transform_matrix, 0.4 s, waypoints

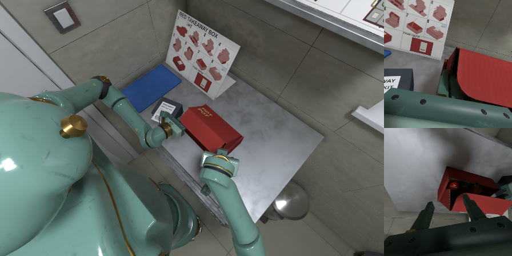R 380 -103 1040, 46 21 -86, -47 88 -4, 65. L 448 145 961, 96 -2 -27, -1 -100 2, 2. Base. Camera 181 -191 1670, 29 35 -89, 72 -70 -4
right matrix: -0.753 -0.471 0.459 0.380 -0.424 0.881 0.209 -0.103 -0.504 -0.037 -0.863 1.040; gripper: 0.065
left matrix: 0.271 -0.012 0.962 0.448 0.021 -1.000 -0.018 0.145 0.962 0.025 -0.271 0.961; gripper: 0.002
base: 0.000 0.000 0.000

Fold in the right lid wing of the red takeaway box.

right matrix: -0.513 -0.799 0.313 0.392 -0.820 0.565 0.098 -0.051 -0.255 -0.207 -0.945 1.070
left matrix: 0.276 -0.006 0.961 0.448 0.023 -1.000 -0.013 0.146 0.961 0.025 -0.276 0.961; gripper: 0.000
